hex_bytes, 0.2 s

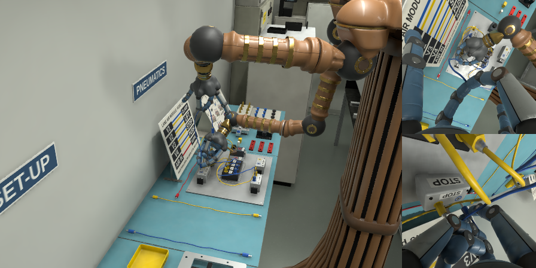R 29 963 1623, -54 61 -58, -41 -79 -45, 0, tips 0 29 136, 12 0 179, 0 -24 90, -15 0 179. L 42 654 1592, 9 94 32, 51 -32 80, 0, tips 0 7 163, 124 0 174, 1 -7 162, -116 0 177. Base. Camera 1071, 1 44 90, 100 -2 0

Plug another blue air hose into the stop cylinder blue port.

800800800800800800FFF800800800800800800800800800800800800800800800800800800FF5800800800800800800800800800800800800800800800
